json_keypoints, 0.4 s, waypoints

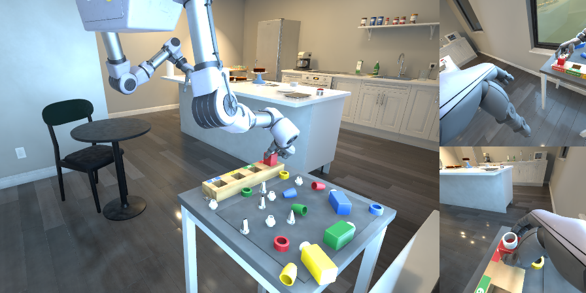R 412 -275 934, 10 59 -80, 98 -19 -2, 37, tips 15 20 124, 23 71 125, 5 72 125, -12 42 56, -28 39 51. L 460 194 1146, -18 -26 -95, -77 64 -3, 96, tips 15 12 123, 26 -105 124, 5 -106 125, -16 -106 122, -40 -102 103. Base. Camera -470 -720 1347, 72 59 -37, 63 -77 1
{"right": {"points": [400.3, -345.7, 1030.1, 384.2, -269.3, 934.7, 439.6, -280.3, 933.3], "thumb": [14.7, 20.1, 124.4], "index": [22.7, 71.5, 125.4], "middle": [5.0, 71.9, 125.3], "ring": [-11.7, 42.1, 56.3], "little": [-27.6, 39.3, 51.1]}, "left": {"points": [481.1, 226.0, 1259.4, 415.2, 231.4, 1143.6, 504.2, 157.0, 1147.6], "thumb": [15.0, 12.0, 123.1], "index": [25.9, -105.4, 124.4], "middle": [5.0, -106.2, 125.3], "ring": [-16.1, -106.3, 121.7], "little": [-39.7, -102.0, 103.2]}, "base": [0.0, 0.0, 0.000]}

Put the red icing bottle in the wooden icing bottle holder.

{"right": {"points": [399.9, -346.2, 1022.9, 391.0, -271.5, 927.2, 432.1, -279.6, 926.1], "thumb": [16.5, 31.6, 121.9], "index": [22.2, 65.5, 123.9], "middle": [5.0, 66.3, 123.3], "ring": [-11.7, 43.1, 55.8], "little": [-27.6, 40.3, 51.1]}, "left": {"points": [481.1, 225.9, 1259.4, 415.3, 231.3, 1143.6, 504.2, 156.9, 1147.7]}, "base": [0.1, 0.1, 0.000]}
